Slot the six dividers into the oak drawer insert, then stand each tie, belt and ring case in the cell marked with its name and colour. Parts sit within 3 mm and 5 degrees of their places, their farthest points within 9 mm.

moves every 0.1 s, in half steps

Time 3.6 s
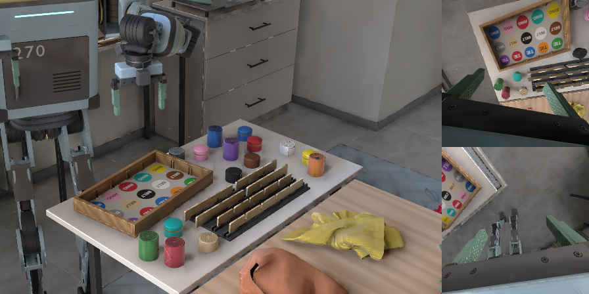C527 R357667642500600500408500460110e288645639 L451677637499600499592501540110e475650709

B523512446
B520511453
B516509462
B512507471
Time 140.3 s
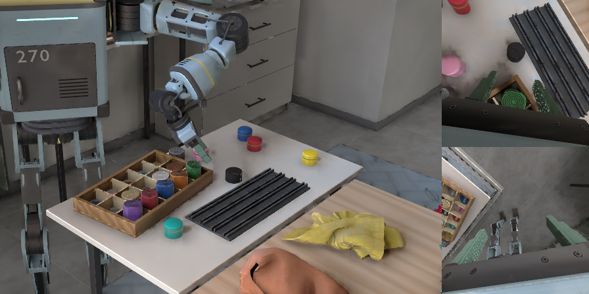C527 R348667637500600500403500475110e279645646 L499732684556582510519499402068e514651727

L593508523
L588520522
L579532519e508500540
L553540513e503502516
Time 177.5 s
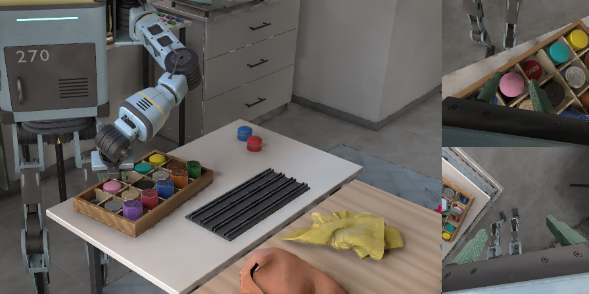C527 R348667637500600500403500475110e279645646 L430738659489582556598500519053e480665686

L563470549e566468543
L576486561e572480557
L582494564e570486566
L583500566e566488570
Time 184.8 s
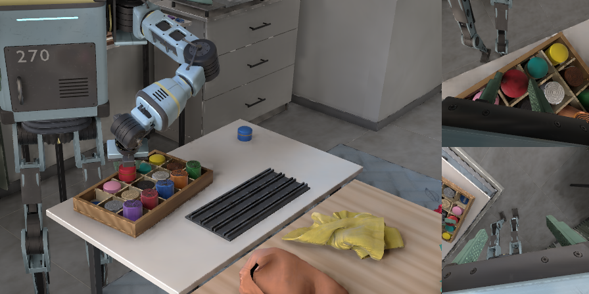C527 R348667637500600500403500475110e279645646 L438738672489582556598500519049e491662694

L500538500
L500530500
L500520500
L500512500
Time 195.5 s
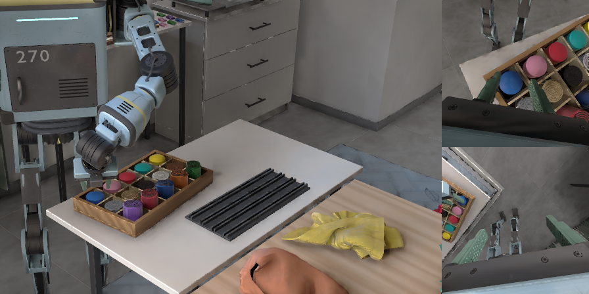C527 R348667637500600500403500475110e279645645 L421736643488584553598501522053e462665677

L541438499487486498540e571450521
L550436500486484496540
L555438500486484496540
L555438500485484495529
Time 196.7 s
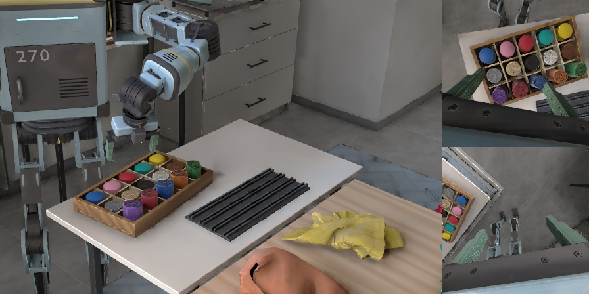C527 R348667637500600500403500475110e279645646 L445711643485594530590501543110e492646693

hold
hold
hold
hold
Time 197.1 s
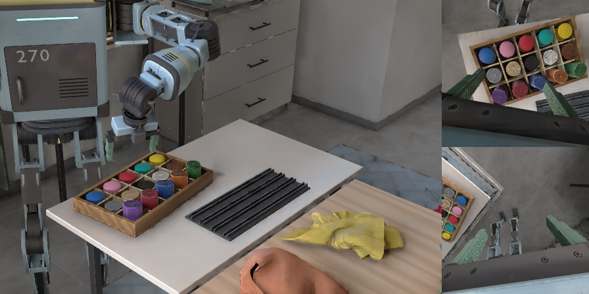C527 R348667637500600500403500475110e279645646 L445711643485594530590501543110e492646692

hold
hold
hold
hold
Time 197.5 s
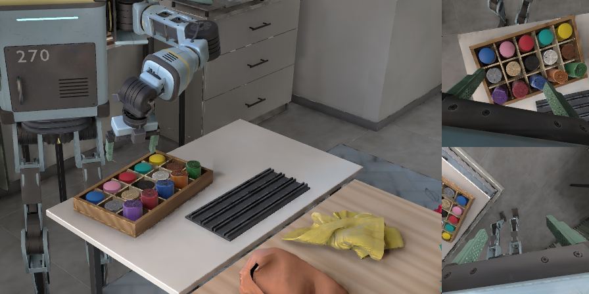C527 R348667637500600500403500475110e279645646 L445711643485594530590501543110e492646692

done
